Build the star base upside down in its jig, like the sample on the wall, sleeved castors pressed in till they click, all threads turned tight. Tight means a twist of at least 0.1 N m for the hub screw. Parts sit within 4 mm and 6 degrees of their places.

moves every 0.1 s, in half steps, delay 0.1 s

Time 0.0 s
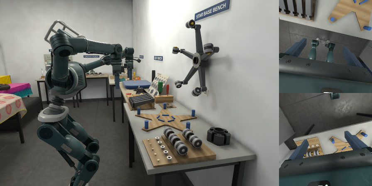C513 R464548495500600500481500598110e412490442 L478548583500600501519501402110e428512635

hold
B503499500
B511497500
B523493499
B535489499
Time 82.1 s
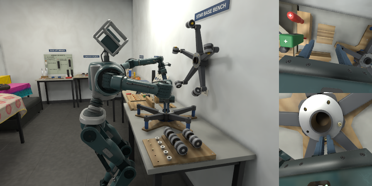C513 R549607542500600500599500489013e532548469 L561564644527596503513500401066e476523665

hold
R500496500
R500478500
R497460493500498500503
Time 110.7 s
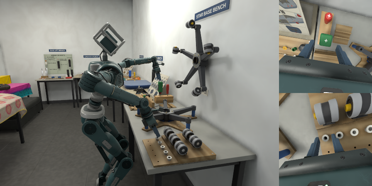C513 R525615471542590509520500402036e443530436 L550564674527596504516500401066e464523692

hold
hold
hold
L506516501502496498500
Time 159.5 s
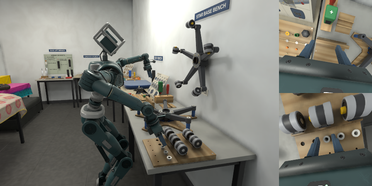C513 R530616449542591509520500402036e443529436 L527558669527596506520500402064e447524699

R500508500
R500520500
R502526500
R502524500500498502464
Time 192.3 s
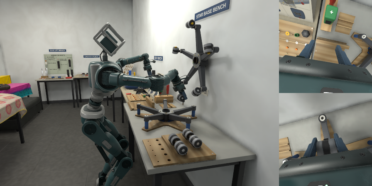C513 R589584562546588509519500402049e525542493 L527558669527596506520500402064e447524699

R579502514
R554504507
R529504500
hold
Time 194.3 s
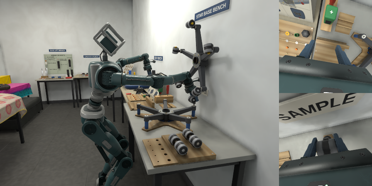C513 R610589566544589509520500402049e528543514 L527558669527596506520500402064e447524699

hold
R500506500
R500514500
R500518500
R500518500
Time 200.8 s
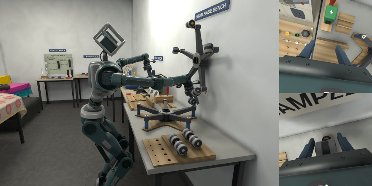C513 R611594566544589509520500402067e528545514 L527558669527596506520500402064e447524699

R478462496
R455448491500500502500
R431446486499500504500
R402460480498500508500e492478421
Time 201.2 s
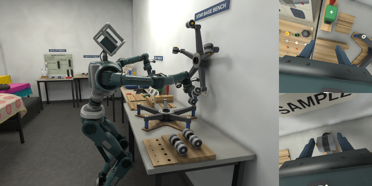C513 R604586565543590509520500402067e527541504 L527558669527596506520500402064e447524699

R381478471500500510500
R379492451498500512500
R390494430497500514500
R404498409497502514500
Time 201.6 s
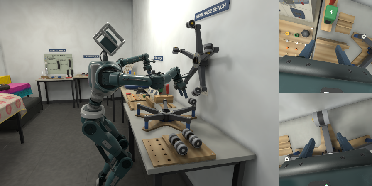C513 R583581559539592508520500402067e524539490 L527558669527596506520500402064e447524699

R418502391497502514500
R428504383497500514500
R434504382498500512500
R441506380498500512500
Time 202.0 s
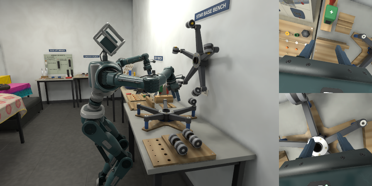C513 R565581537531595506520500402067e514539468 L527558669527596506520500402064e447524699

R452508376497500514500
R463514370497500514500
R476516368498500512500
R486518369498500512500
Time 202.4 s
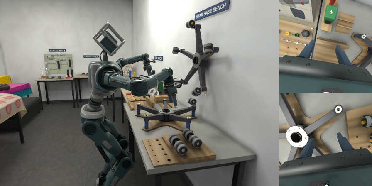C513 R555583511523597504520500402067e496539450 L527558669527596506520500402064e447524699

R491518367498500512500
R494518368498500512500
R494520370498502512500
R494520370498500512500
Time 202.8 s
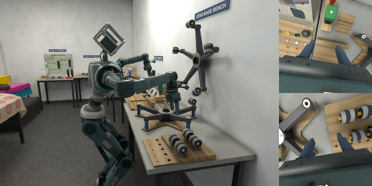C513 R552587480513599503520500402067e479538441 L527558669527596506520500402064e447524699

R494522372496500509500
R494534391496500507500
R495550415497500505500
R498554453499500504500
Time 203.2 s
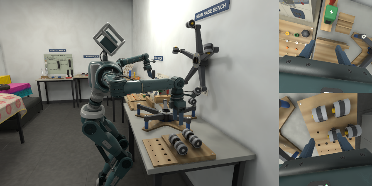C513 R551592457507600502519500402067e474537439 L526558669527596506520500402064e447524699

R499546484
R500528500
hold
hold
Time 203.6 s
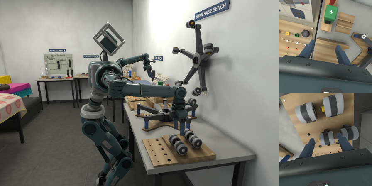C513 R551601451505600502519501402067e474538439 L527558669527596506520500402064e447524699

R500500500
R500502500
R500518498498500500500
R500534498
R502542498
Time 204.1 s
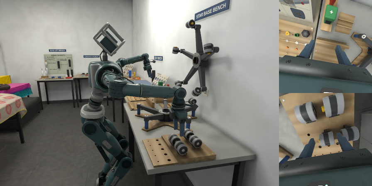C513 R550603451506600501519500402067e474538439 L527558669527596506520500402064e447524699

R502544498
R500542500
R500536500500500500460
R500520500500500500460
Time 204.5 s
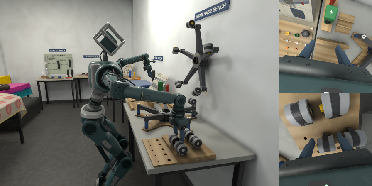C513 R551612451506600501519500402067e475540439 L527558669527596506520500402064e447524699

R500506500500498500460
R500500500500500500460
R500500500500500500460
R500500500500500500490
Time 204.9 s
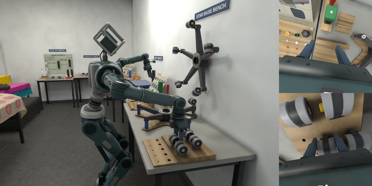C513 R551614451506600501520500402050e476540440 L527558669527596506520500402064e447524699

R500498500500500500490
R498482500500500500490
R498462500
R498444500
R498432500
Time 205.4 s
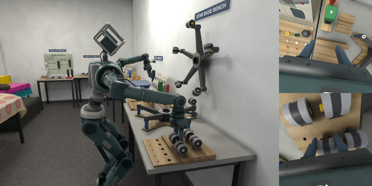C513 R551611451506600501520500402050e475540439 L527558669527596506520500402064e447524699

R500416502
R500404508500498500500
R501408537500492502500
R498426567500486502500
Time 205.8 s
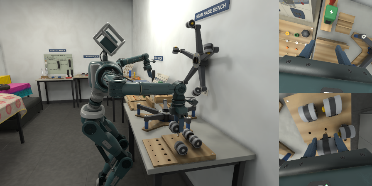C513 R550591452506600501521499402050e474537439 L527558669527596506520500402064e447524699

R498458600498478502500e527496510 Le498500500
R494484619500472502500e536498514
R494498629500470502500e547502518
R494502629500472502500e552506523
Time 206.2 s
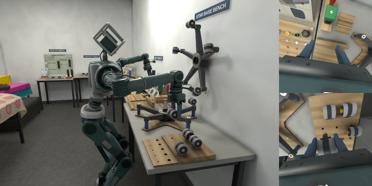C513 R550583470505600500535499406050e479537441 L527558669527596506520500402064e447524699

R494500629500472500500e561504531
R494500629500470500500e568504538
R494500629500470502500e572502546
R494500627500472502500
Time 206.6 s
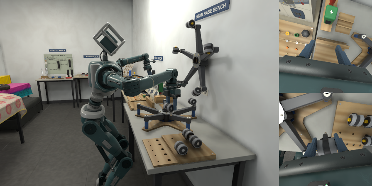C513 R548583498504600500554498416050e491538447 L527558669527596506520500402064e447524699

R494500629500470502500
R491500631502470502500
R492500629502472500500
R494500627500472500500
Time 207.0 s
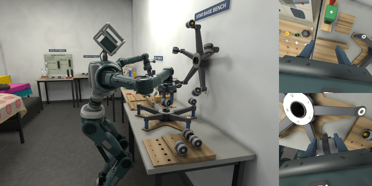C513 R547583525503600501571499430050e508539461 L527558669527596506520500402064e447524699

R494500629500470500500
R494498627500472502500
R492498629500472502500
R492500629500470500500e538490614
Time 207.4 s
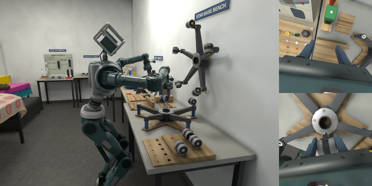C513 R545583552502600501584499446050e521540482 L527558669527596506520500402064e447524699

R492500629500470500500
R494498627500472500500
R492500627500472500500
R494500627500470500500
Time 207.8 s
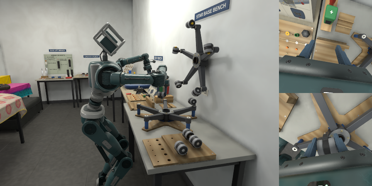C513 R544583580501600500594499465050e528538507 L527558669527596506520500402064e447524699

R503500625500472500500
R515500613500474500500
R546500583502484500500
R574500548502492500500
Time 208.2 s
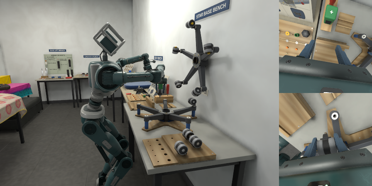C513 R544583606500600499599500485050e525536534 L527558669527596506520500402064e447524699

R567512520
R542524507
R520520500
hold
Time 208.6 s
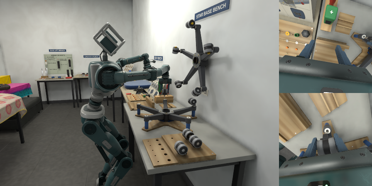C513 R556586613499600500599501489050e520536548 L527558669527596506520500402064e447524699

hold
hold
R502504498498500498500
R502508498498502498500
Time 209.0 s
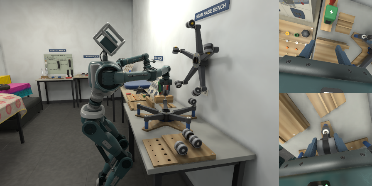C513 R557587613500600500599500489050e519536548 L527558669527596506520500402064e447524699

R502510498498502498500
R502508498
R500510500
R500512500
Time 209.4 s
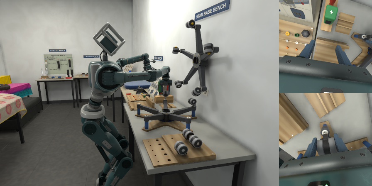C513 R557589613501600499599498488050e520537548 L527558669527596506520500402064e447524699

R500508500
hold
R500500500
hold
hold
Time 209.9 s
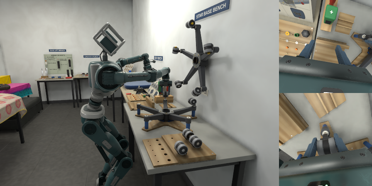C513 R557591613501600499599498488050e520538548 L527558669527596506520500402064e447524699

R500506500
R500514500
R500518500
R500518500
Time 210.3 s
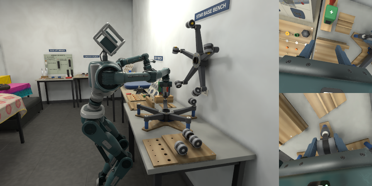C513 R557592613501600499599498488050e519539548 L527558669527596506520500402064e447524699

R500518500
R500518500
R500526500
R500536500
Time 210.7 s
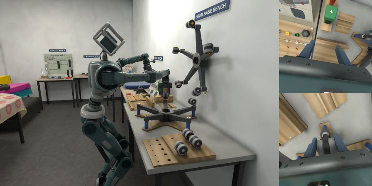C513 R557594613502600499599498488050e519540548 L526558669527596506520500402064e447524699

R500542498
R500548498
R502550498
R502548498
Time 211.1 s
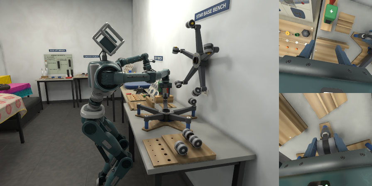C513 R557594613502600500599498488050e519540548 L526558669527596506520500402064e447524699

R500534498
R500520500
R500504500
R500492500
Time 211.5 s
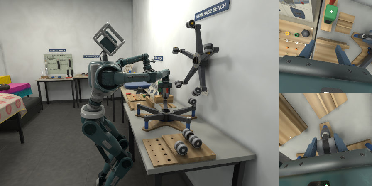C513 R557594613501600500599499488050e519540548 L526558669527596506520500402064e447524699

R500488500
hold
hold
hold
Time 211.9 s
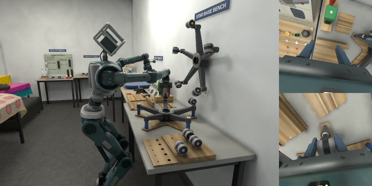C513 R557594613501600501599499487050e520540547 L527558669527596506520500402064e447524699

hold
R498500500
R500508500496498499518
hold
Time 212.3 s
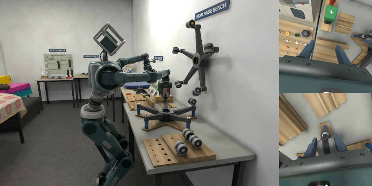C513 R557594613501600500599499488050e520540547 L527558669527596506520500402064e447524699

R500504500
hold
R500498500
R498478500
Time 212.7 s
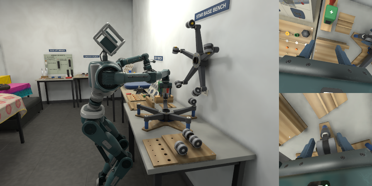C513 R557595613501600499599498488068e519540548 L527558669527596506520500402064e447524699

R496456499
R488434498500502500500
R475426493500506500500
R451448478502512500500
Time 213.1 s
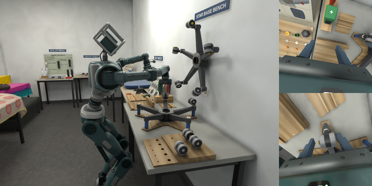C513 R555583612502600499599498487068e521534546 L527558669527596506520500402064e447524699

R432478464502518500500
R437498440502522500500
R468504406500524502500
R495510376500526502500
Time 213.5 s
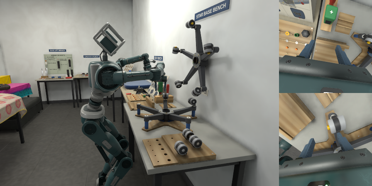C513 R544580603502600500597498474068e525533533 L527558669527596506520500402064e447524699

R507512367500526502500
R509510367500526500500
R509510367500526500500
R509512367502526500500
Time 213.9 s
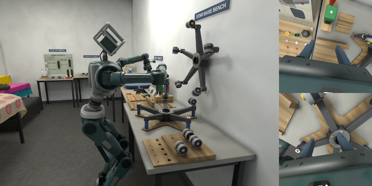C513 R545581575503600500590498457068e528536506 L527558669527596506520500402064e447524699

R511512366502526500500
R511510366500526500500
R509510369500526502500
R509510369500524500500
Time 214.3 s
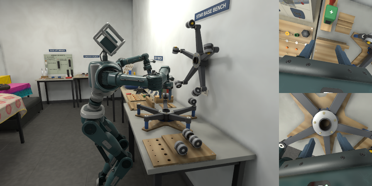C513 R547583547503600501580498440068e521538480 L527558669527596506520500402064e447524699

R511508369500524500500
R509508369500526500500
R509510369500526500500
R509510369500524500500
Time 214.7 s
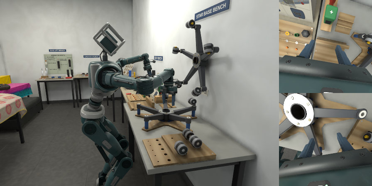C513 R549585519503600502568499426068e507539459 L527558669527596506520500402064e447524699

R509508369500524500500
R510508371500524498500
R511508369500526498500
R509508369500526500500
